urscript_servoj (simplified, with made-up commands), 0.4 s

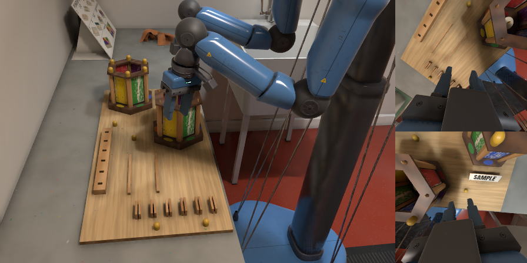R joints 9 -8 119 4 -103 -23, 412 -252 168, 13 5 -99, 26 -96 -1, 29. L joints -20 3 117 0 -111 -40, 453 84 221, 14 -5 -99, -86 -51 -9, 42. Torso joints 816. Base. Camera 521 884 726, -13 -81 -58, -99 13 4
right: servoj([0.1548, -0.1400, 2.0702, 0.0675, -1.8013, -0.3998])
right: rq_move(176)
left: servoj([-0.3461, 0.0540, 2.0366, 0.0007, -1.9294, -0.6935])
left: rq_move(142)
set_torso([0.816])
set_base([0.000, 0.000, 0.0000])

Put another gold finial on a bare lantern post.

right: servoj([0.1977, -0.1439, 1.7877, 0.0649, -1.5150, -0.4620])
left: servoj([-0.3464, 0.0545, 2.0354, 0.0003, -1.9294, -0.6933])
set_base([0.000, 0.000, 0.0002])
